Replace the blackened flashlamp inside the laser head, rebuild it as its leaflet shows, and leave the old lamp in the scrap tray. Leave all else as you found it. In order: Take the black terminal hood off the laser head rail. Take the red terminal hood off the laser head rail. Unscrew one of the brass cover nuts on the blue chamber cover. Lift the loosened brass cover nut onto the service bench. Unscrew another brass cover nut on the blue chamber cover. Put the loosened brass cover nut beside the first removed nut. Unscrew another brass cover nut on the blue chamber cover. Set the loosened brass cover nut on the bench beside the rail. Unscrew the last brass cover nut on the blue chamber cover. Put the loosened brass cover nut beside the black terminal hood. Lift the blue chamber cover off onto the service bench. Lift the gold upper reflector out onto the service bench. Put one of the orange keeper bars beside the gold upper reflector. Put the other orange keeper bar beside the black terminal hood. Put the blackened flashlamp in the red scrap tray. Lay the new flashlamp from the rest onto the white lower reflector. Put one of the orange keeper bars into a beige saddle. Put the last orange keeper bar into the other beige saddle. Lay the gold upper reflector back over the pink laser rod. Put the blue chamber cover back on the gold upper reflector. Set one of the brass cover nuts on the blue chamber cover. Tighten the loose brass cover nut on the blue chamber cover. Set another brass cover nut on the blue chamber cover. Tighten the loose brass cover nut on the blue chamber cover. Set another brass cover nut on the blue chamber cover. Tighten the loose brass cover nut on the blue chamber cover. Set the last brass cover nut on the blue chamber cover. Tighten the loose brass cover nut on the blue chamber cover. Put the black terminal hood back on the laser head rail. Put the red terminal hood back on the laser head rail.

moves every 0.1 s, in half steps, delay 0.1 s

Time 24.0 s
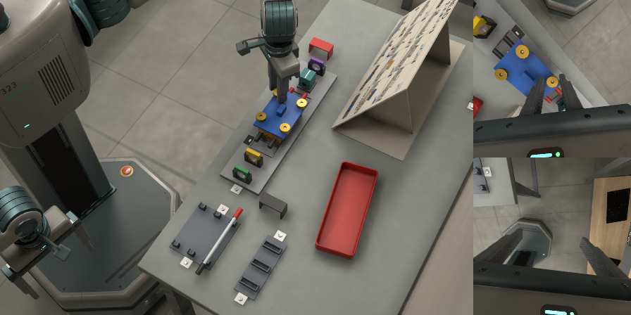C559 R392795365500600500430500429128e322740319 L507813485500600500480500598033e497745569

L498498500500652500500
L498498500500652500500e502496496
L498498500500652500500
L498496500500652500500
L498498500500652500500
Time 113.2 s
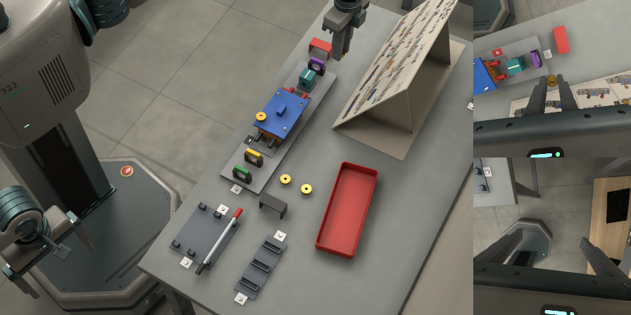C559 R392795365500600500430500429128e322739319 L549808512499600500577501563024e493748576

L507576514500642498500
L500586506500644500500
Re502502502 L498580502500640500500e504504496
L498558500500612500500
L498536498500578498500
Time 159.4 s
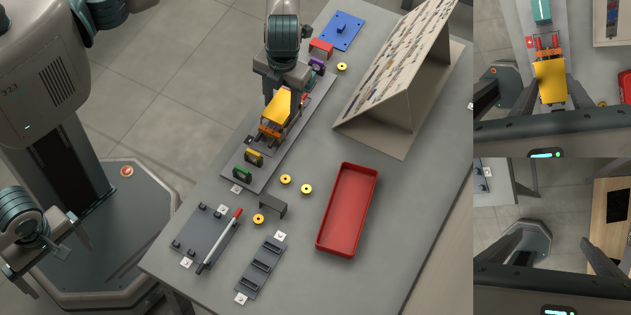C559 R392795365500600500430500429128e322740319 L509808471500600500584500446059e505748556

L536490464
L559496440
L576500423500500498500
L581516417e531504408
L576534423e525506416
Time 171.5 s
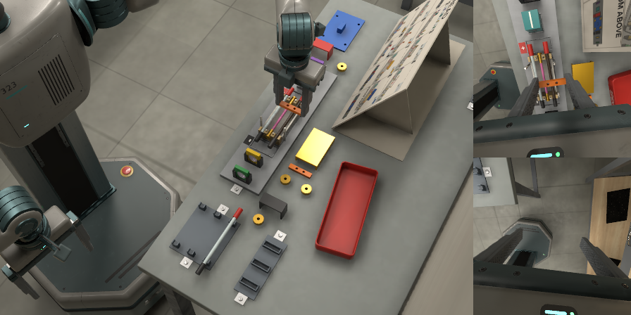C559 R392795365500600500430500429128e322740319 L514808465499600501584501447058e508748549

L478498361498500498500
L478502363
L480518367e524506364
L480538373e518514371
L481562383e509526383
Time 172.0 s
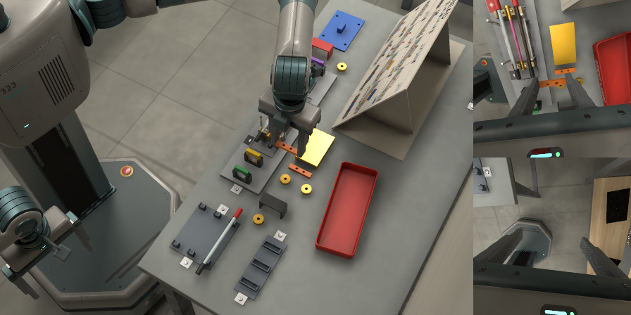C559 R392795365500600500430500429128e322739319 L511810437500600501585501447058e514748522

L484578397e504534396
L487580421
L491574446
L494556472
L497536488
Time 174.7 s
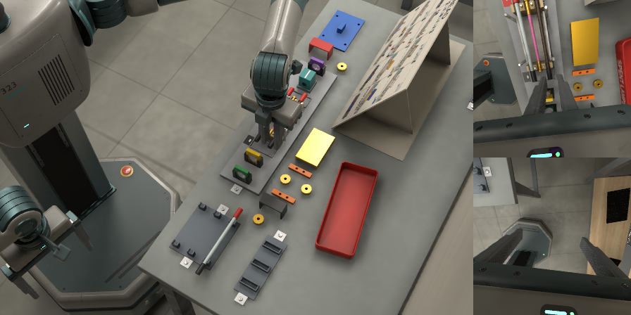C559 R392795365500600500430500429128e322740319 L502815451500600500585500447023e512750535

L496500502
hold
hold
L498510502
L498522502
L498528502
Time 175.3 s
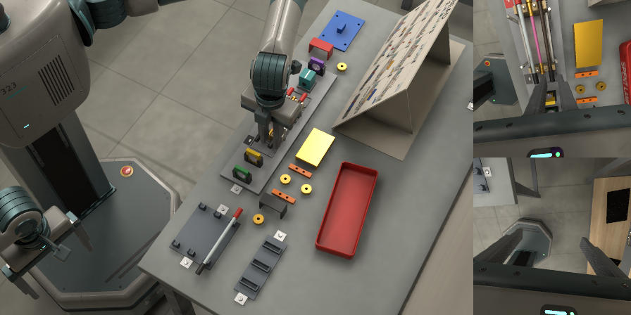C559 R392795365500600500430500429128e322740319 L502817451500600501584500447023e512751535

L498524500
L498514500
hold
hold
hold
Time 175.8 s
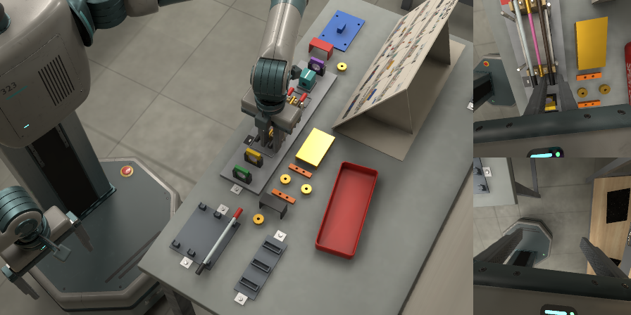C559 R392795365500600500430500429128e322740319 L502820451500600501585500447023e512752535

L498498502498498500477
hold
hold
L498500500500500500500
L498490500
L498472500
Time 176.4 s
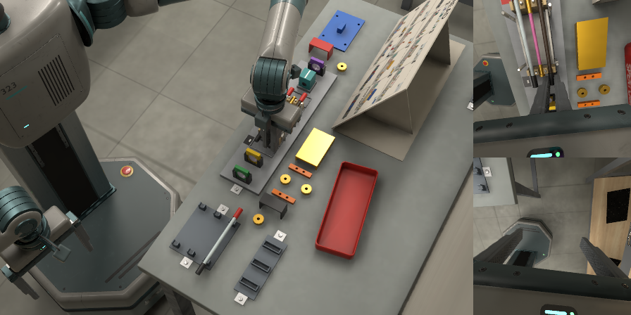C559 R392795365500600500430500429128e322740319 L502820451500600500585500447011e511752536

L498448500
L498428502
L500430498
L502450494
L512472473
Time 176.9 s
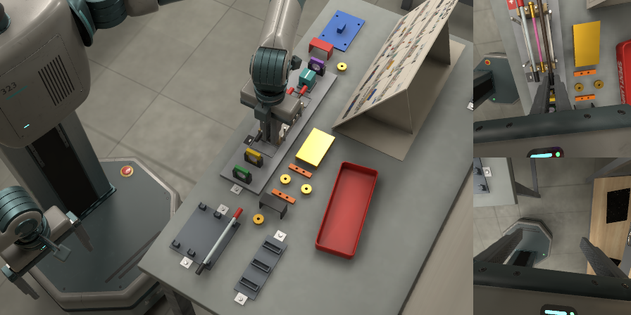C559 R392795365500600500430500429128e322740319 L502811451500600500585500447011e511749536

L527490448500498500500
L543496419500494500500e513492419
L556498394500490498500
L565498380500488498500
L568496372500488498500
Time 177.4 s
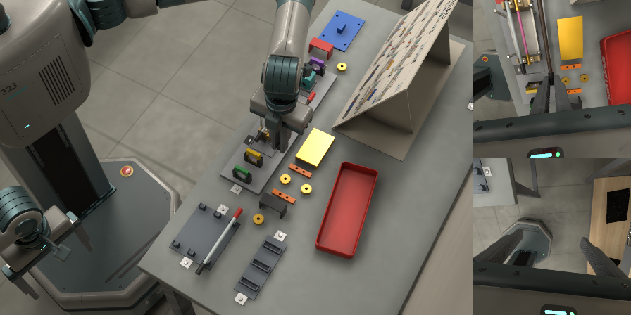C559 R392795365500600500430500429128e322740319 L509808438499600500587501450011e514747520

L570498370498486498500
L570498370498484496500
L570506370498484496500e486496365
L570518372498486496500
L567536378500490496500
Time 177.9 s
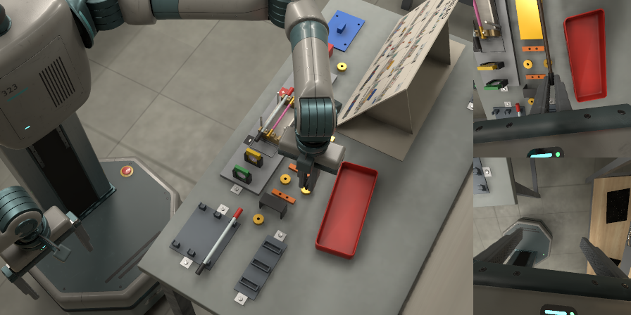C559 R392795365500600500430500429128e322740319 L524808411499600501591501459011e513747492

L563554386500492496500
L554560403498494496500
L542550425
L525534454
L513516479
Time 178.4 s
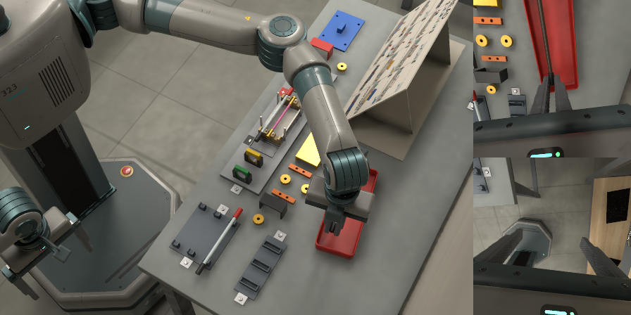C559 R392795364500600500430500429128e322740319 L535818390499600501593501463011e506752470

hold
hold
hold
hold
L500508502502498500500
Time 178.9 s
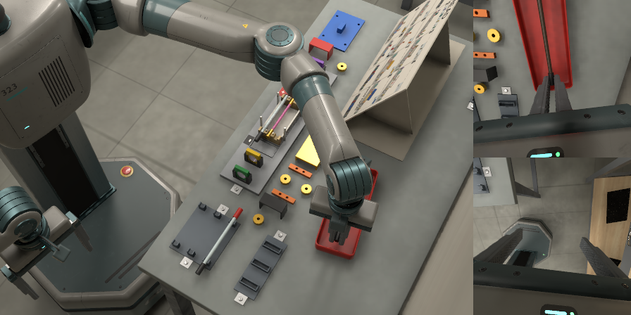C559 R392795365500600500430500429128e322740319 L536820389500600500593500463011e506752469

L500518504
L500530506
L500534506
L500530504
L500520502
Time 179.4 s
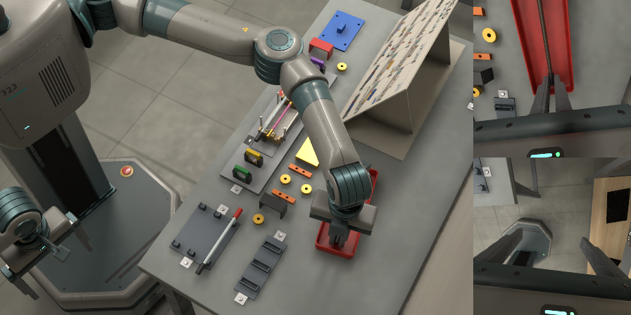C559 R392795365500600500430500429128e322740319 L536825389500600501593500464011e505755469

hold
hold
hold
hold
L498498502498500500513
hold
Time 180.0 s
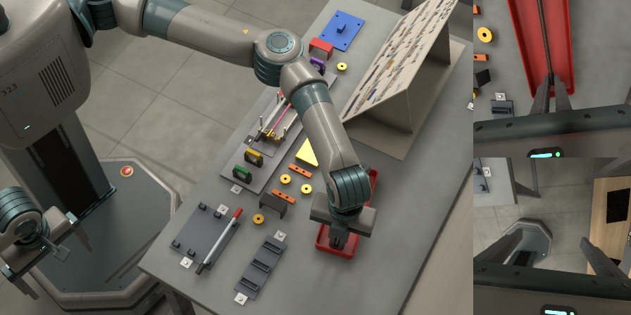C559 R392795365500600500430500429128e322740319 L536827389500600500593500464011e505756468

hold
hold
L498488502
L498472502
L490454501e499472490
L474444500
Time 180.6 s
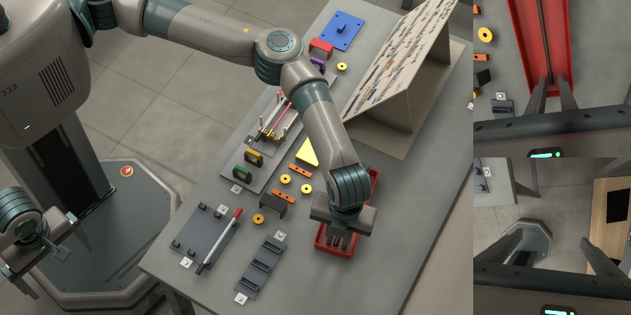C559 R392795365500600500430500429128e322740319 L536825389500600500593500464024e506755469

L445450493500502500500
L413466485500504500500
L383484479500506500500
L364494474502508502500
L356498473502512502500e491500477
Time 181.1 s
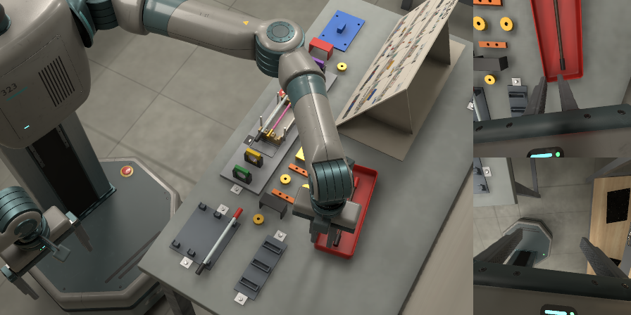C559 R392795365500600500430500429128e322740319 L522817386501600500593499462024e506751470

L352498473500514502500
L350498473500516502500
L350498473500514502500
L350498473500514502500
L350498471500512502500
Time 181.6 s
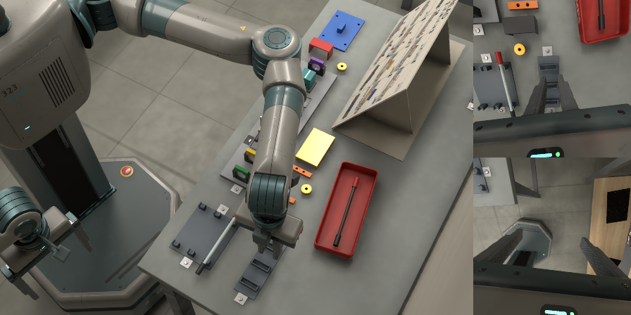C559 R392795365500600500430500429128e322740319 L492817380500600500589500454024e503751463

L354498473500512502500
L358498472500510502500e462502436
L378498477e464498442
L405498484
L439500492500502500500
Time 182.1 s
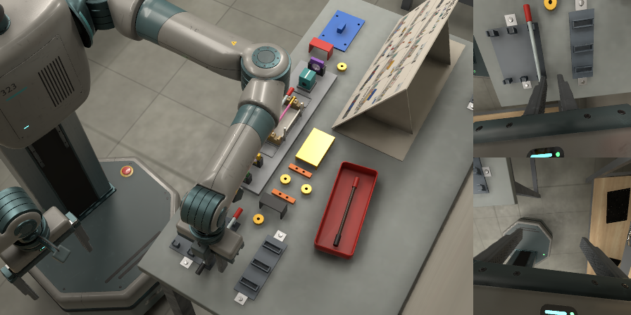C559 R392795364500600500430500429128e322740319 L464817374500600500585500448024e496751452

hold
hold
hold
hold
hold
hold
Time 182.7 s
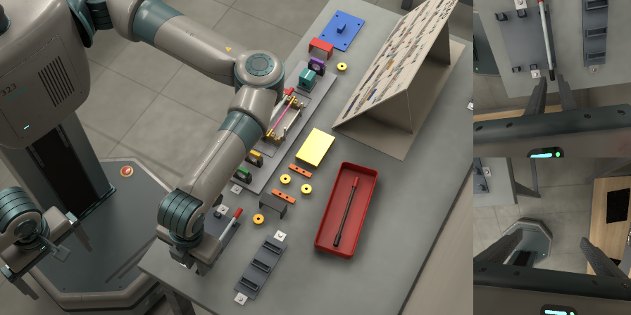C559 R392795364500600500430500429128e322740319 L459817373500600500585500447024e495751450

L502498504
hold
hold
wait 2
L500514504
L500528504
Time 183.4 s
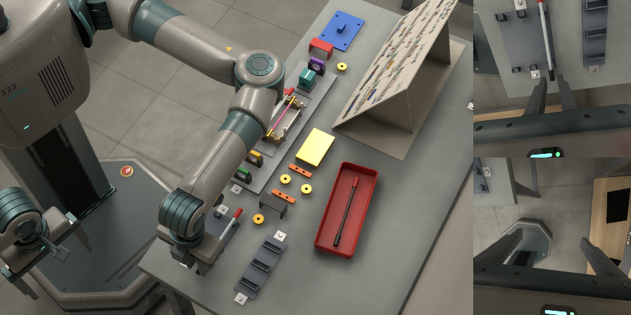C559 R392795364500600500430500429128e322740319 L459818373500600500585500447024e495751450

L500538504
L500534504
hold
L498508502
hold
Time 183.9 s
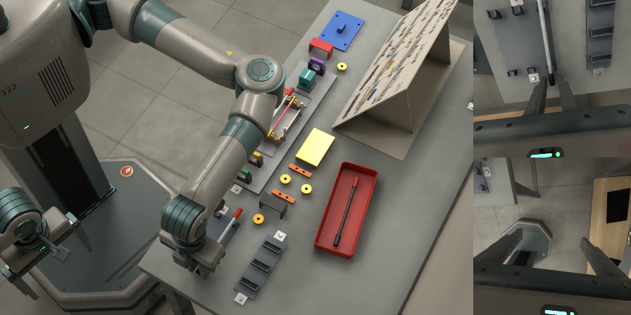C559 R392795364500600500430500429128e322740319 L459824373500600500585500447024e495755450

L498500502
L500498502498500502476
hold
L500498504
L498500504500500500500
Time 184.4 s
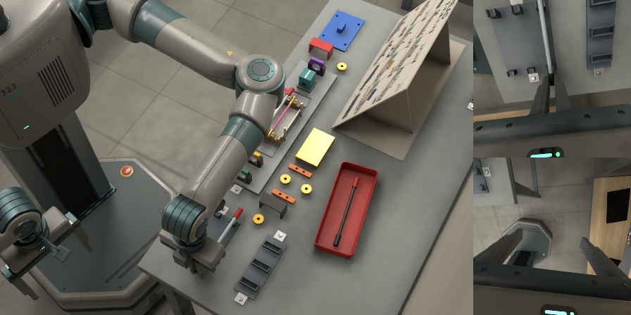C559 R392795364500600500430500429128e322740319 L459824373500600500585500447011e496755451

L498490502
L500472502
L503444510
L511418523
L525416549
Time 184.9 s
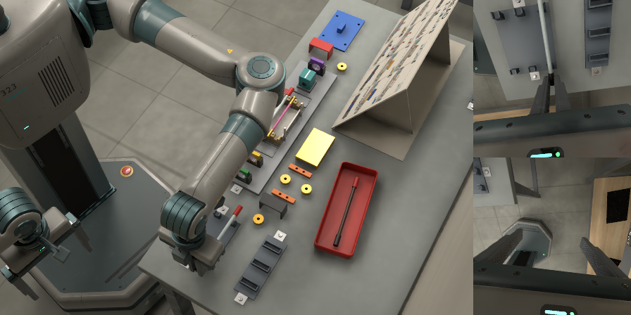C559 R392795364500600500430500429128e322740319 L460817374500600500585500447011e496752451

L541434578e540464566
L556462605e554480597
L565482622e557488615
L568494630
L570498634
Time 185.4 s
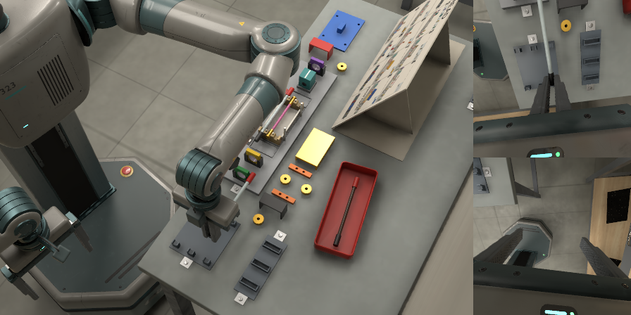C559 R392795365500600500430500429128e322740319 L470809393500600499585500447011e506747471

L570498634
L570498634
L570498634
L570498634
L570498634e511500646
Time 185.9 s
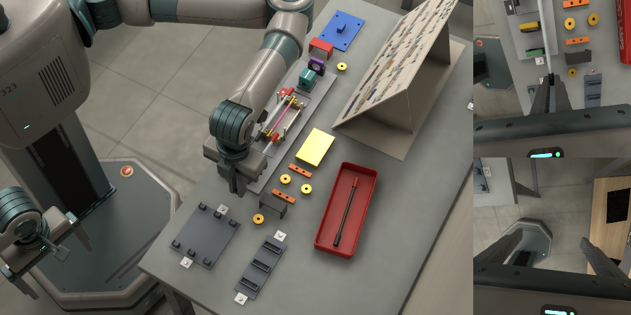C559 R392795365500600500430500429128e322740319 L485809420500600499585500447011e514748500

L570500634e503500648
L568498630e495500643
L564500624e488504633
L554498605e485504609
L539498578e487502577
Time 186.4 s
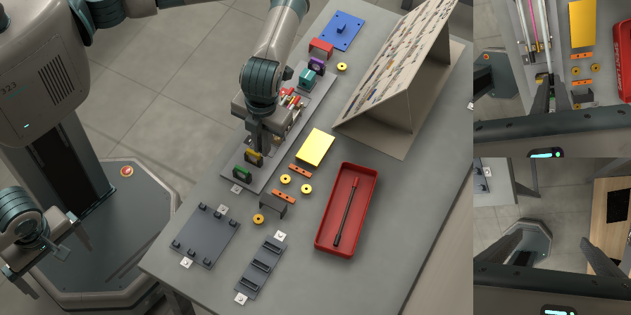C559 R392795365500600500430500429128e322739319 L499809446499600499585500447011e513749530

L523498547e491500545
L511498523
L502498508
hold
hold
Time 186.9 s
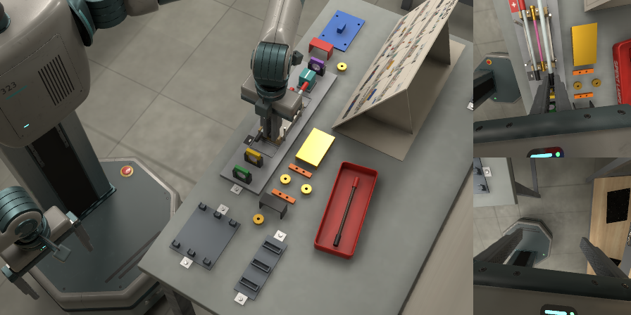C559 R392795365500600500430500429128e322740319 L502809452500600500585500447011e511749536

hold
hold
hold
L496498500
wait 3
L498500500
L498506500
L498524500
L498542500
L498552500
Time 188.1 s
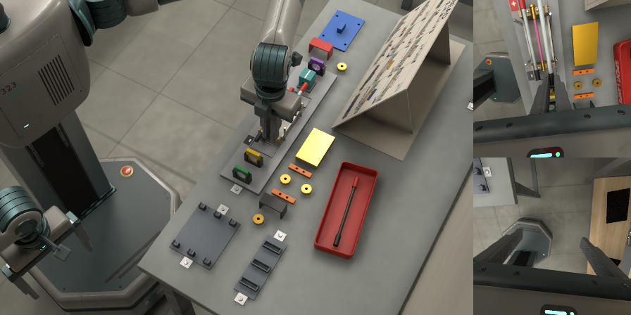C559 R392795365500600500430500429128e322739319 L502811451500600500585500447011e512750536

L498552500
L498540500
L498526502
L498514500
hold
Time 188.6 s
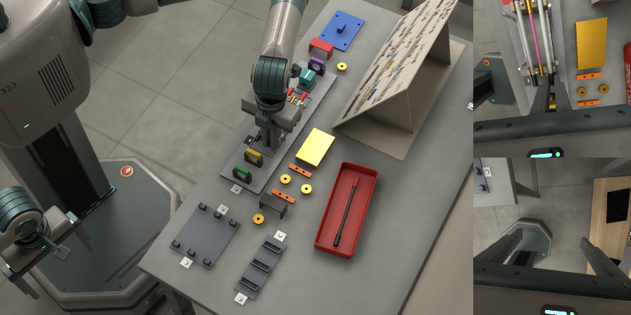C559 R392795365500600500430500429128e322739319 L502820451500600500585500447011e511753536

hold
hold
L498498502500500500510
hold
hold
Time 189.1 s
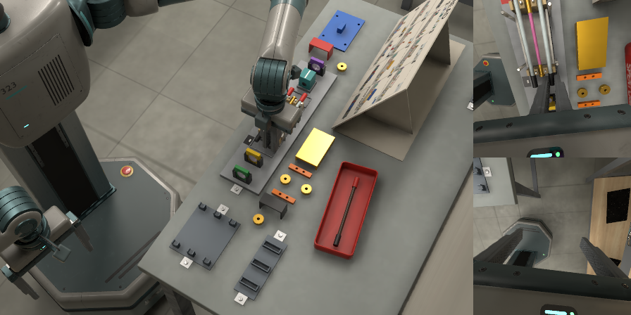C559 R392795365500600500430500429128e322740319 L502820451500600500585500447021e511754536

hold
L498496500
L498484500
L498472500
L500464498
L504466496
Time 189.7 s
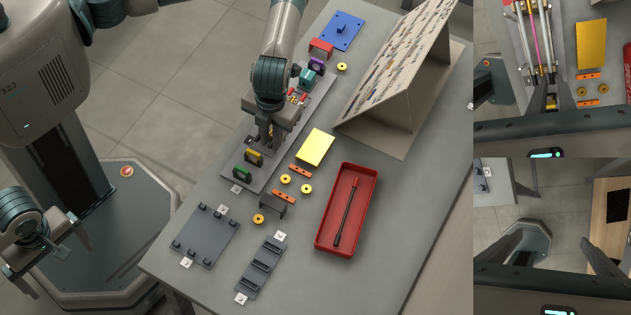C559 R392795365500600500430500429128e322739319 L502817451500600500585500447021e511752536

L517478483
L532488470
L553496449e511494449
L568502436500500500540
L570518434498500498540
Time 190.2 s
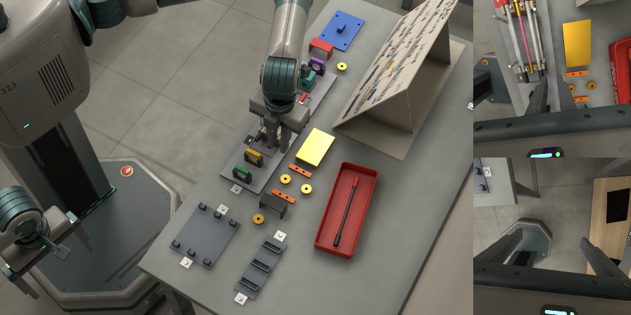C559 R392795365500600500430500429128e322740319 L509815444499600500585501447021e513751529

L561532442498500498540
L542538461500500498540
L525532478500500498540
L510518491500500498538
L502508498
